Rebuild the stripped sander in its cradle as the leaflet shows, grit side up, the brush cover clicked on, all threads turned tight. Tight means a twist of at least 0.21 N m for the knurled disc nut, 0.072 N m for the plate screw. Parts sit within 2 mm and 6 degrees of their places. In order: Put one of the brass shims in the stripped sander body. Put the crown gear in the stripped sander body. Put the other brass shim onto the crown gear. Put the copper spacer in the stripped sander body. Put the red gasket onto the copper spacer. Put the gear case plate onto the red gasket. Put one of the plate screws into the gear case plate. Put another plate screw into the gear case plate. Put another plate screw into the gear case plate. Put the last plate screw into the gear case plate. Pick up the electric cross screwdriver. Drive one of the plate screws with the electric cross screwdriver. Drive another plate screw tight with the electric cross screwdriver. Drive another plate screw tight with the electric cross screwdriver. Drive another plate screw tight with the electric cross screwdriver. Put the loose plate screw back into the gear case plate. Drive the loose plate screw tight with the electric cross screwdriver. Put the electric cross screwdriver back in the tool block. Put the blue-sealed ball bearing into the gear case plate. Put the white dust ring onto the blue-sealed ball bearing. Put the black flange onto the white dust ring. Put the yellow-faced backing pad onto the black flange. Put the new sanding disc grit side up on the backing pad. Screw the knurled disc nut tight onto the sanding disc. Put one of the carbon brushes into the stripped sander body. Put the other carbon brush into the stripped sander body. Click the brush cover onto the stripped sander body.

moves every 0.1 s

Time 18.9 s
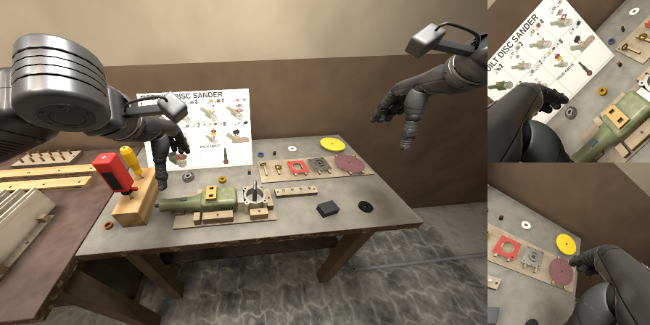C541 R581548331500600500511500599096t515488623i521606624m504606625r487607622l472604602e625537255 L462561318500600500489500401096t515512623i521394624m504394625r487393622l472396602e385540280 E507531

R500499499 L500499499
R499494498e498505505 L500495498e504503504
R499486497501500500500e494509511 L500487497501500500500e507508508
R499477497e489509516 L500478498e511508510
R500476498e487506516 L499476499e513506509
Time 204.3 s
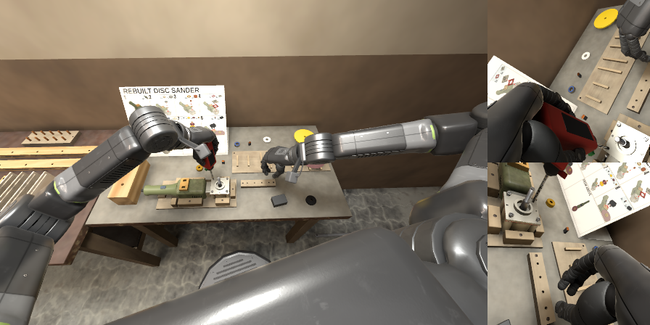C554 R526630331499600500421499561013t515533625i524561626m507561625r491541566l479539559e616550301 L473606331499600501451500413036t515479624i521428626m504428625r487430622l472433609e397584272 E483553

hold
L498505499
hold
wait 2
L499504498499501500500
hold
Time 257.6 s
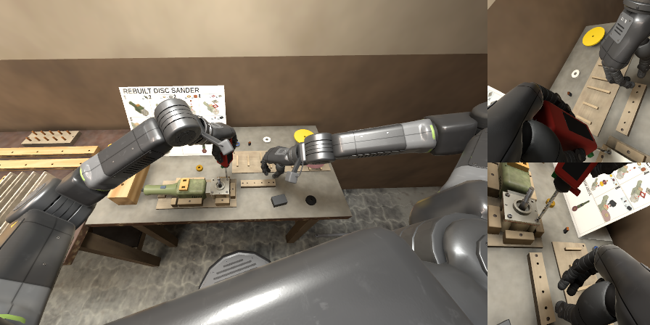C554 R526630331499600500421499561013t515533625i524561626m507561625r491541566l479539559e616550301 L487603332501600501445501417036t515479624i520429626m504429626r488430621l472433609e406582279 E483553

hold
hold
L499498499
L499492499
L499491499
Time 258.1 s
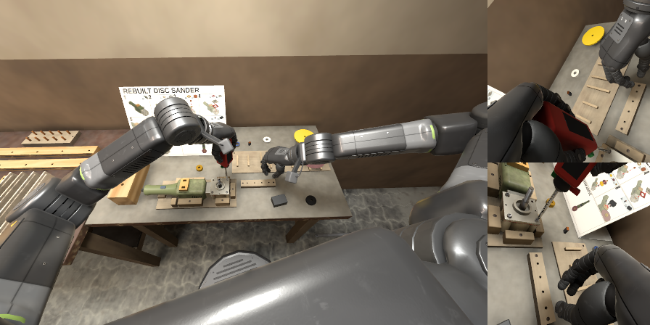C554 R526630331499600500421499561013t515533625i524561626m507561625r491541566l479539559e616550301 L487602331500600500445500417036t515479624i520429626m504429626r488430621l472433609e406582280 E483553

L500492499500501500500
hold
hold
hold
L499497497500494500500
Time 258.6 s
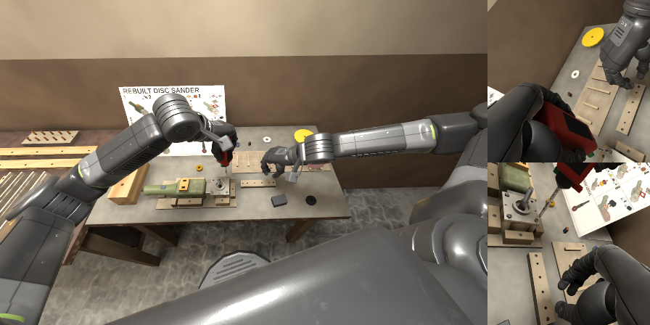C554 R526630331499600500421499561013t515533625i524561626m507561625r491541566l479539559e616550301 L487601331500600500444500417036t515479624i520429626m504428626r488430621l472433609e406581280 E483553

L500498496500489500500
L500500495501490500500
L500503497
hold
hold
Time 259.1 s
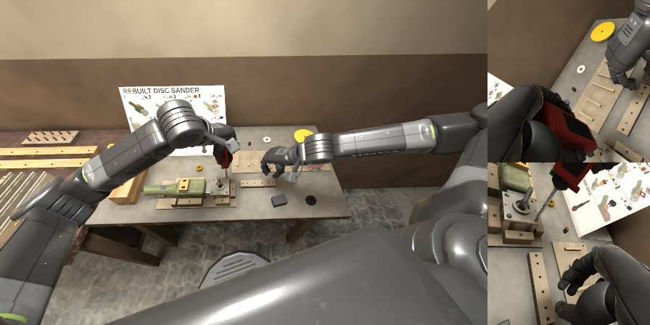C554 R526630331499600500421499561013t515533625i524561626m507561625r491541566l479539559e616550301 L487602331500600500453500412036t515479624i520429626m504428626r488430621l472433609e407582280 E483553

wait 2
L499500498
L499503498500501500500
L499506498
L499506499
L499506499
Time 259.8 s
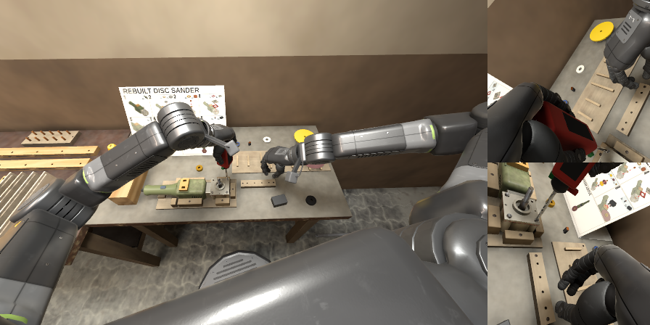C554 R526630331499600500421499561013t515533625i524561626m507561625r491541566l479539559e616550301 L487603331501600501452501412036t515479624i520429626m504428626r488430621l472433609e407583279 E483553

L499507498
L499506498499501500500
hold
hold
hold
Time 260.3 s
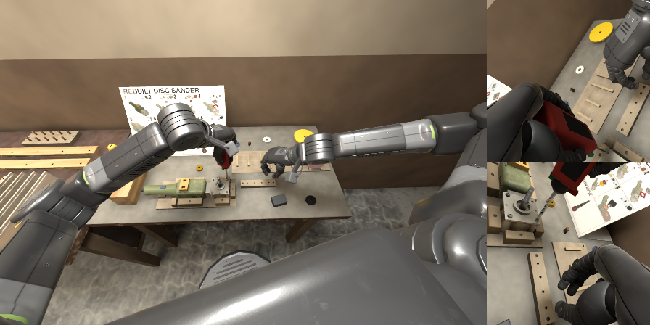C554 R526630331499600500421499561013t515533625i524561626m507561625r491541566l479539559e616550301 L487604331501600501452501412036t515479624i520428626m504429626r488431620l472433609e407583279 E483553

hold
hold
L499498500500500500500
hold
L501499499t494463487i501522494
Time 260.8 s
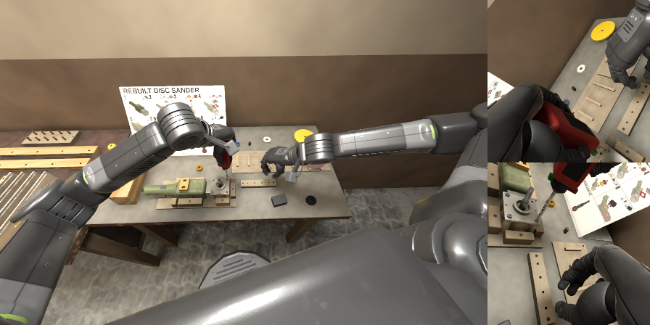C554 R526630331499600500421499561013t515533625i524561626m507561625r491541566l479539559e616550301 L487604331501600501453501412035t522479624i519428626m503431625r488435619l472433609e407583279 E483553

hold
Lt488464486i502523493r500502500
hold
Lt489464486m501507497
hold
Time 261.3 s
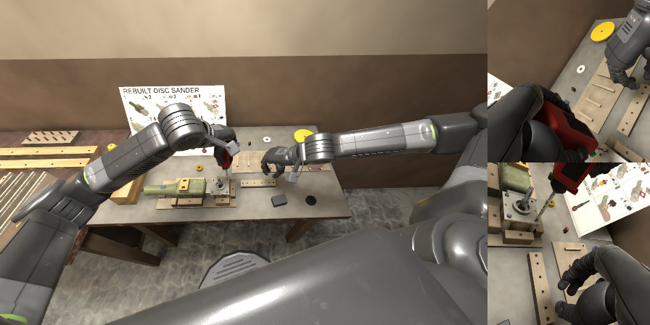C554 R526630331499600500421499561013t515533625i524561626m507561625r491541566l479539559e616550301 L487604331501600501453501412036t517479624i520428626m504430626r488432620l472433609e407583279 E483553

hold
L499498499500497500500i500521494m501509497
L499498500500492500500
L499498500500488500500
L499498500500487499500
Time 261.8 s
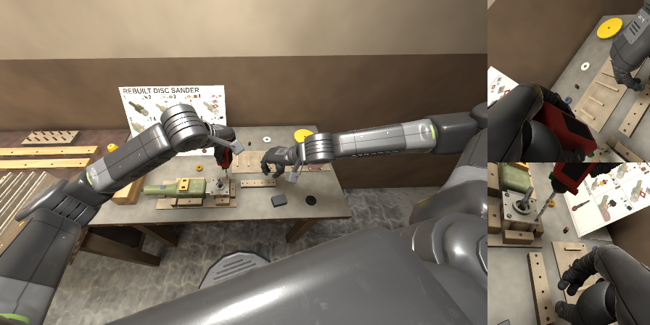C554 R526630331499600500421499561013t515533625i524561626m507561625r491541566l479539559e616550301 L487604331500600501461501408036t513479624i520429626m504429625r488430621l472433609e409583280 E483553

L499498499500487499500
L500498499500487500500t500464487i500519494
L500498499500490500500
Lt503464488r501509497
hold
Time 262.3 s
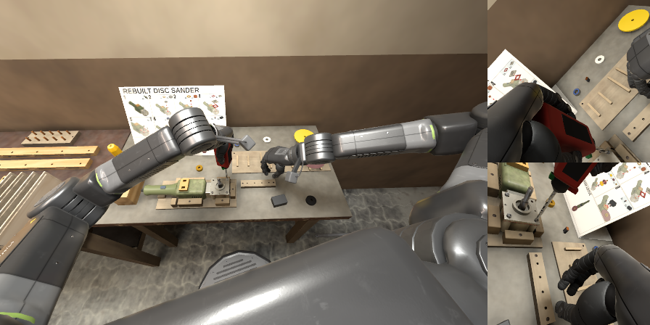C554 R526630331499600500421499561013t515533625i524561626m507561625r491541566l479539559e616550301 L487604331501600501478501403036t510480624i521430625m505428625r488428621l472433609e412584281 E483553

Lt504463488
hold
Lt506463488i499518495r501508498
L499498499500501500500
L499498498500502500500
L499497498500502500500
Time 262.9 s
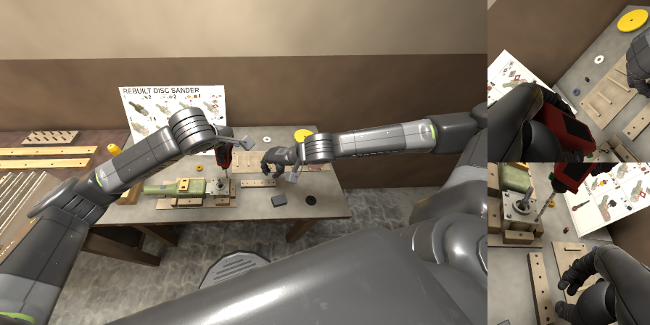C554 R526630331499600500421499561013t515533625i524561626m507561625r491541566l479539559e616550301 L487604331501600501476501403036t512480624i521429626m505428625r488428621l472433609e411584281 E483553

L499496498500503500500t505463487r500507498
L500496499500503500500
L499495499500503500500
L499494499
L499493499
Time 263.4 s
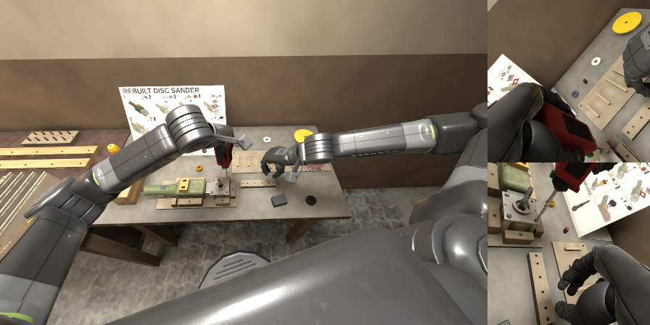C554 R526630331499600500421499561013t515533625i524561626m507561625r491541566l479539559e616550301 L487602331501600501472501404036t513480624i521429626m505428625r488429620l472433609e411584281 E483553

Lt505463487m499510497
hold
hold
L499494498
L499490500
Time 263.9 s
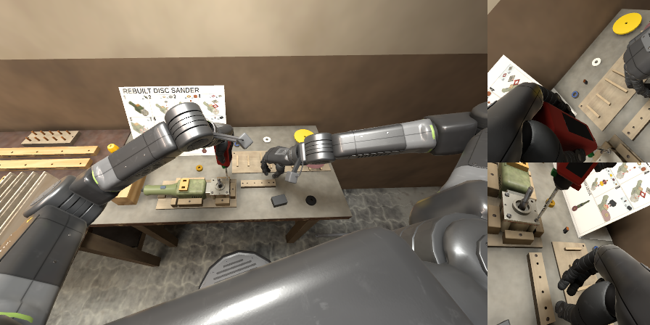C554 R526630331499600500421499561013t515533625i524561626m507561625r491541566l479539559e616550301 L487602331501600501472501404036t515480624i520429626m503429625r488430620l472433609e411583281 E483553

L499485510500501500500
L496485521500504500500
L486490531500509500500
L474498530500513500500
L462502510500513500500
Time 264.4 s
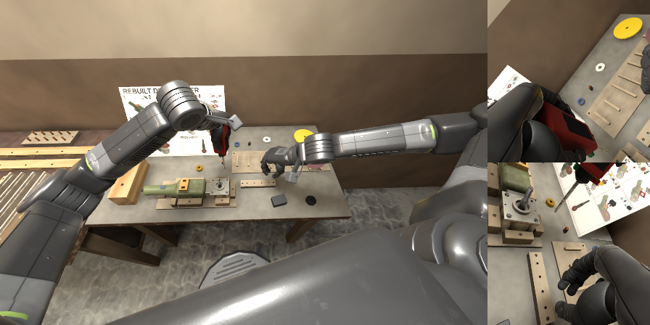C554 R526630331499600500421499561013t515533625i524561626m507561625r491541566l479539559e616550301 L483597341500600500463500407036t515480624i520429626m503429625r488430620l472433609e409579283 E483553

L457503485500512500500
L461504470500509500500
L471504472500506500500e469503474
L485502482
hold
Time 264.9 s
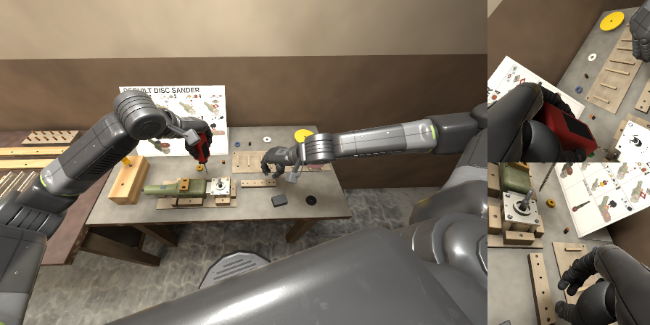C554 R527630331500600500421499561013t515533625i524561626m507561625r491541566l479539559e617550301 L469600334501600500451500413036t515480624i520429626m503429625r488430620l472433609e395581272 E483553

hold
hold
L499498499
hold
hold
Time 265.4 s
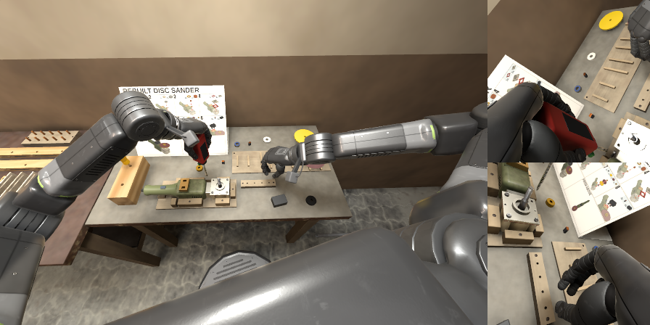C554 R526630331499600500421499561013t515533625i524561626m507561625r491541566l479539559e616550301 L468600333500600500451500413036t515480624i520429626m503429625r488430620l472433609e395581271 E483553

L498498498
hold
hold
hold
L499509498
L499520498
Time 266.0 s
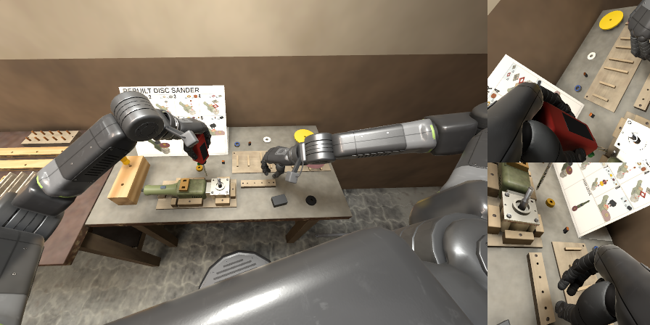C554 R526630331499600500421499561013t515533625i524561626m507561625r491541566l479539559e616550301 L468601333501600500451500413036t515480624i520429626m503429625r488430620l472433609e395581271 E483553

L499529498
L499528499
L499525499
L500520499
L499513499
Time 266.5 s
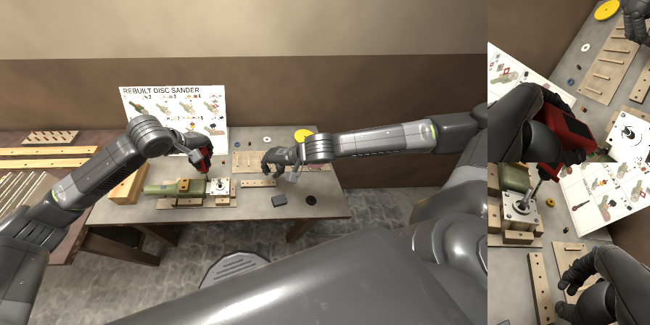C554 R526630331499600500421499561013t515533625i524561626m507561625r491541566l479539559e616550301 L468614333500600499451500413036t515480624i520429626m503429625r488430620l472433609e395588267 E483553

L499508499
L499505498t504463487i500520494m501510497r500505499
L500503498
hold
L499499499
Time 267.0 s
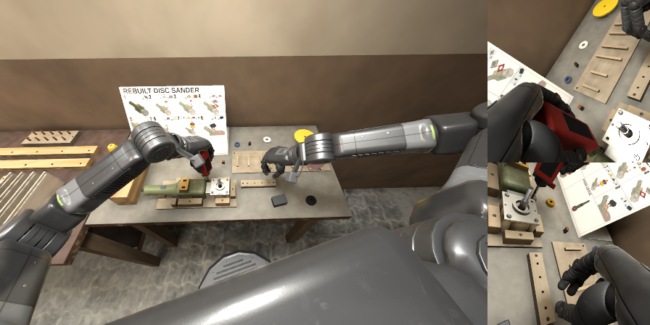C554 R526630331499600500421499561013t515533625i524561626m507561625r491541566l479539559e616550301 L468617333500600500451500413036t516480624i520429626m504429625r488430620l472433609e395589265 E483553

hold
L499498499
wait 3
L500498499
Lt502463487
L500498499
hold
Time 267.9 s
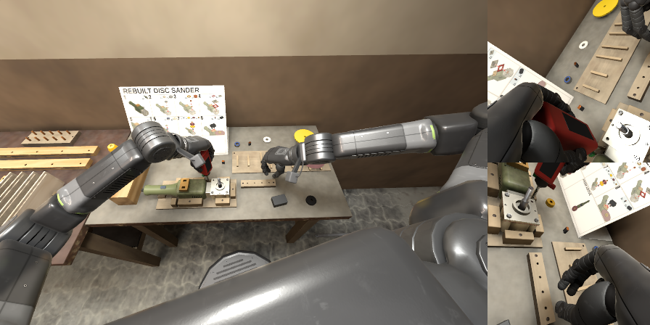C554 R526630331499600500421499561013t515533625i524561626m507561625r491541566l479539559e616550301 L468617333500600500451500413036t516480624i520429626m504429625r488430620l472433609e395589266 E483553

hold
hold
L498497501
L497497503
L497497504
L498498504
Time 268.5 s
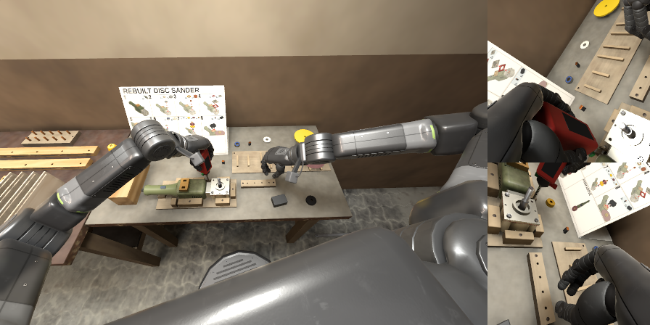C554 R526630331499600500421499561013t515533625i524561626m507561625r491541566l479539559e616550301 L467617334500600500451500413036t516480624i520429626m504429625r488430620l472433609e395589266 E483553

L498498504t501463487
L498498504
L499498504
L499498505
L499498505
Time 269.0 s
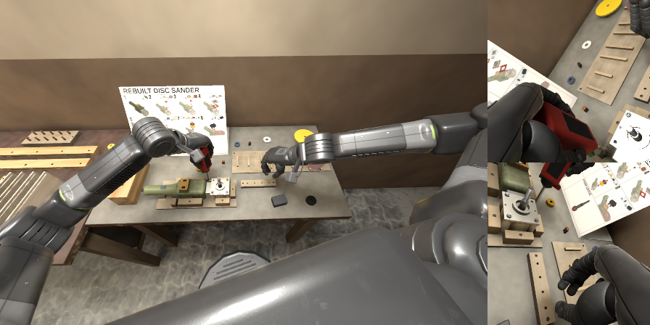C554 R526630331499600500421499561013t515533625i524561626m507561625r491541566l479539559e616550301 L467617337500600499451500413036t515480624i520429626m504429625r488430620l472433609e396588267 E483553

L498498505
L498498504
L497498505
L497498505
L496497505
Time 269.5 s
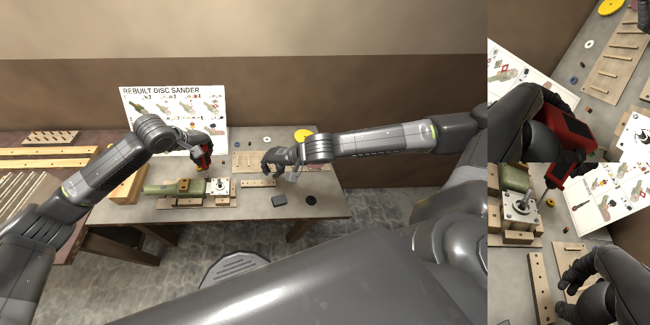C554 R526630331499600500421499561013t515533625i524561626m507561625r491541566l479539559e616550301 L466617340500600499451500413036t515480624i520429626m504429625r488430620l472433609e397588268 E483553

L497498504
L497498504
L498498502
hold
hold
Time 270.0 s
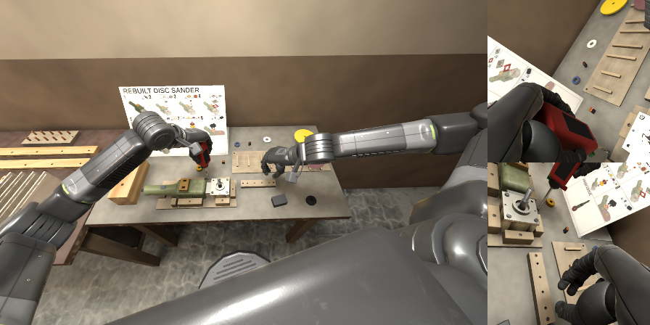C554 R526630331499600500421499561013t515533625i524561626m507561625r491541566l479539559e616550301 L465617342500600499451500413036t515480624i520429626m504429625r488430620l472433609e397588269 E483553

hold
L499496497
L499495496
L497495495
L495497495
L495500496
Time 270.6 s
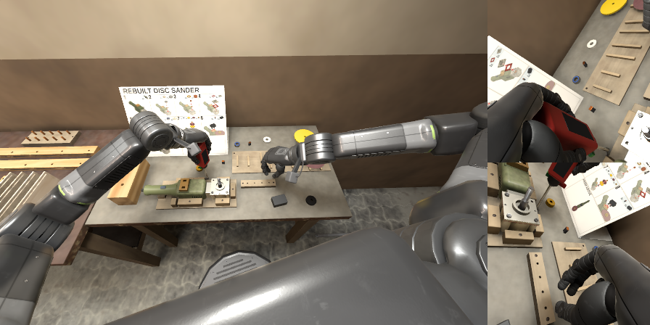C554 R526630331499600500421499561013t515533625i524561626m507561625r491541566l479539559e616550301 L464616340500600500451500413036t515480624i520429626m504429625r488430620l472433609e396587268 E483553

L497503498
L499504499
L500503499
L500501499
hold
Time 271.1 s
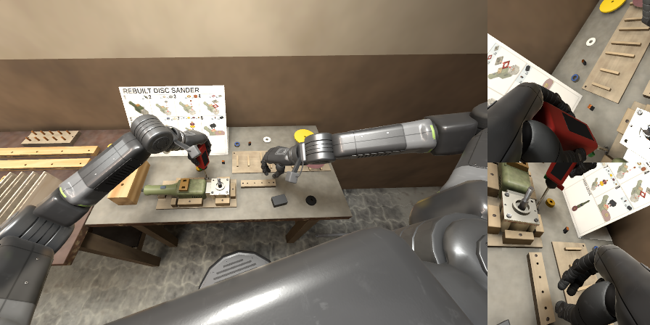C554 R526630331499600500421499561013t515533625i524561626m507561625r491541566l479539559e616550301 L464619340500600500451500413036t515480624i520429626m504429625r488430620l472433609e396588267 E483553

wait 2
L499498499
L499498500
L499498501
L498497502
L498497502
L497497502
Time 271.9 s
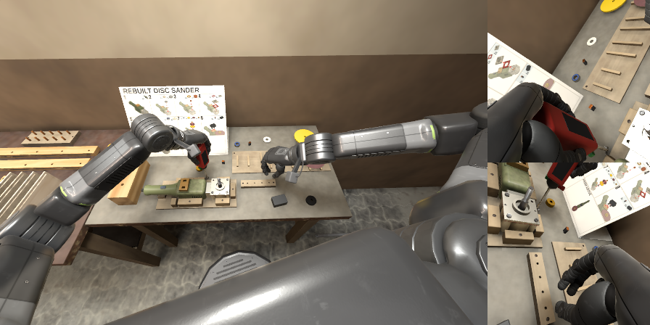C554 R526630331499600500421499561013t515533625i524561626m507561625r491541566l479539559e616550301 L464619341500600499451500413036t515480624i520429626m504429625r488430620l472433609e396588267 E483553

L498498502
L498497502
L499494500
L499489498
L501482497
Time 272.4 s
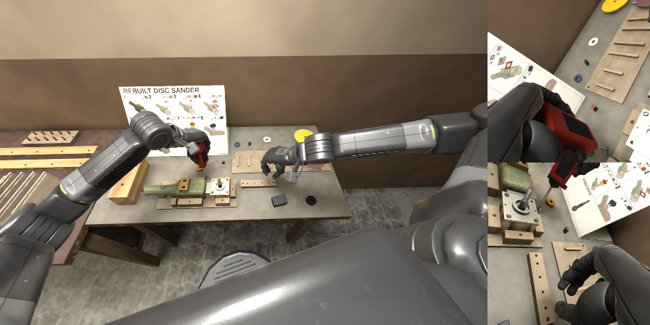C554 R526630331499600500421499561013t515533625i524561626m507561625r491541566l479539559e616550301 L463617342500600500451500413036t515480624i520429626m504429625r488430620l472433609e396587268 E483553

L501478496
L501482497
hold
Lt500463487r500504500
hold
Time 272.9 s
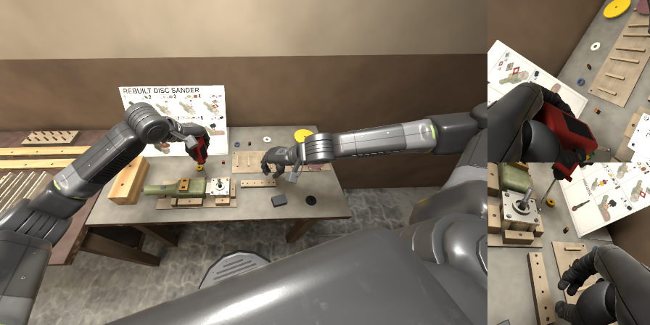C554 R526630331499600500421499561013t515533625i524561626m507561625r491541566l479539559e616550301 L464612342500600500451500413036t515480624i520429626m504429625r488430621l472433609e396585270 E483553

hold
Rt500498500i500502500m499499499 Lr500507499
Rt499489502i499513502m499493494 L500497498
Rt500474502i499529502m499482476
Rt500464499i496536499m500485462
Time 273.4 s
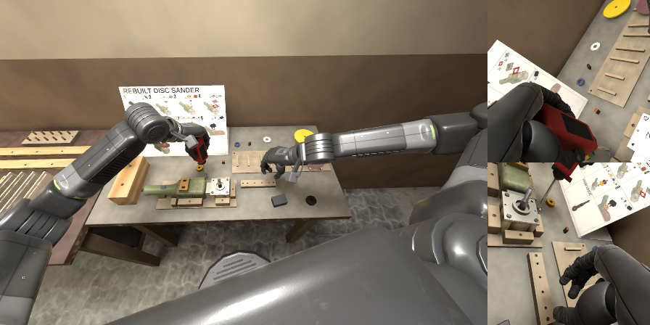C554 R526630331499600500421499561027t514521627i523576628m505551616r491541566l479539559e616550301 L464612342500600499451500413036t514479624i520429626m504429626r487430621l472433609e396585270 E483553

Rt501467496i493530495m501493462
Rm501499478 Lt503463487r501507498
Ri495507498m500499491
Rm500500495
hold
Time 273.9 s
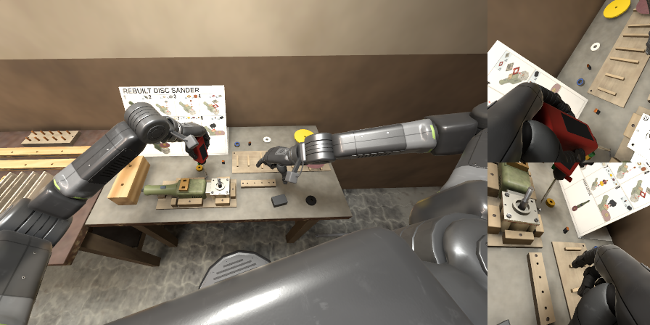C554 R526630331499600500421499561070t515489623i515606623m506543577r491541566l479539559e616550301 L464612342500600500451500413036t514479624i520429626m504429626r487430621l472433609e396585270 E483553

Rt500499500
hold
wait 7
R497491499500501501500t500511502i500488502 L490489499500495500500
R493484500499502501500t500516501i500482499 L478480500500489500500
R482487502497504503500t500515498i501484495 L460477501501480500500e482487490
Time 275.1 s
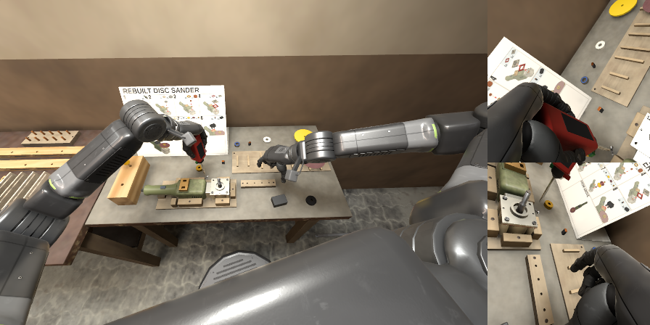C554 R526628332498600500422499562056t515497624i515594625m506543575r491541566l479539559e616549301 L461609342501600499457500410036t514479624i520429626m504429626r487430621l472433609e395584269 E483553

R471495504496505504500t500511492i501488487 L448482501500474500500
R464501507496505505500t500511485i501489485 L439485502500470500500
R463501507496505504500t501510486i501489490 L439486503500470500500
R464500507496505504500t501511490i501490495 L448487502500474501500
R465500507497505504500t501512496i501491499 L460488501500479501500
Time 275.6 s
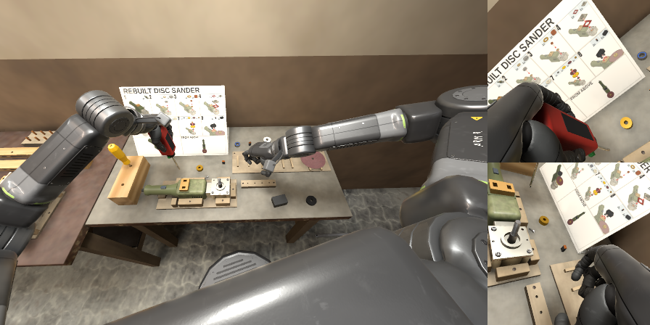C554 R511627334492599493427499568027t516516608i517573608m506543575r491541566l479539559e606551312 L435602343501600500499500400036t514479624i520429626m504429626r487430621l472433609e386580262 E483553

R465502506498505504500i501489500e472508521 L477492500500487501500
R466504506498504504500t501510499i501495500e469508520 Lt504463487r501507498
R466507506498503504500i501495500 L499498499
R466510506498503503500i500498500
R467513506499503503500t499496500i500497499
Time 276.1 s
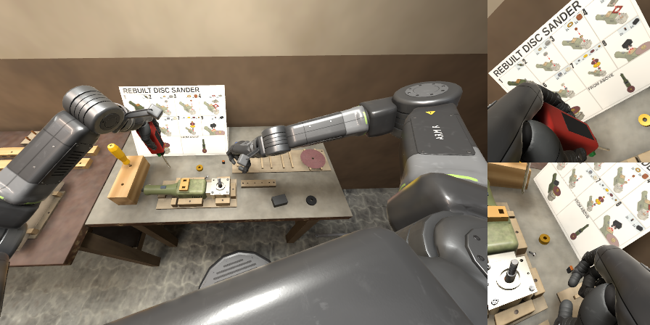C554 R494630338485598490431498573008t518530606i518563608m506543574r491541566l479539559e592555321 L429600344500600500511500401036t516480624i520429626m504429626r487431621l472433609e385579261 E483553

R468514505499502503500t500503498i501491496m500500497r499500498l500500498
R469516505500502503500t500502500i500499500m500501500r500499500l501500500
R470517505500502502500t500503499i500498499m500501500r500499500
R471519505500502502500t500500501i499504502m500500502r500500501l500500501e470517507
R471520505500502502500
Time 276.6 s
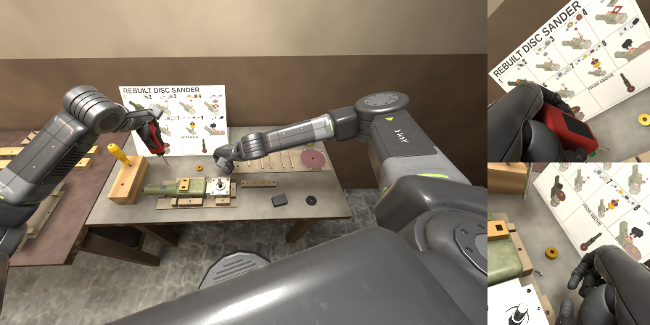C554 R479638341482598489434496575005t517531605i518560607m506544574r490540566l479539559e578564326 L429600344500600500511500401036t516480624i520429626m504429626r487431621l472433609e385579261 E483553

R471521505500502502500
R472521505500502502500 Lt501463487
R473521505
R475522504500501502500
R482522503
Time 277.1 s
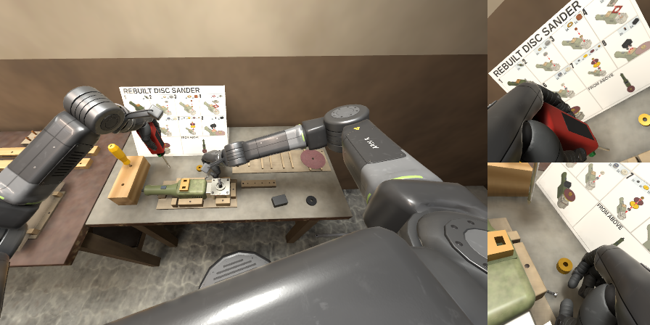C554 R465649343479597488436495577006t517531606i518562608m506543575r490540566l478539560e565573326 L430601344500600500511500401036t516480624i520429626m504429626r487431621l472433609e385579261 E483553

R490520501
R497512500
hold
hold
hold
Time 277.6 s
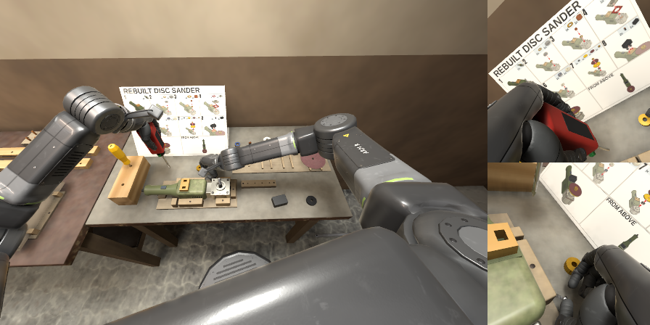C554 R463655344478597488436495577006t517531606i518562608m506543575r490540566l478539560e561578325 L430601344500600500511500401036t516480624i520429626m504429626r487431621l472433609e385579261 E483553

hold
hold
R502498500 L502498499
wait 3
R500503500
R500507501e496503500
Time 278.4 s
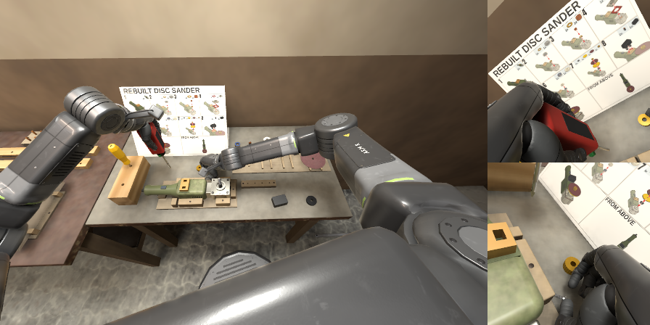C554 R463655344478597489436495577006t517531606i518562608m506543575r490540566l479539560e561578325 L430601344500600500511500401036t516480624i520429626m504429626r487431621l472433609e385579261 E483553

R500509501e496504499 L501498500
R500507500e497503499
Re499502499
hold
Lt500463487
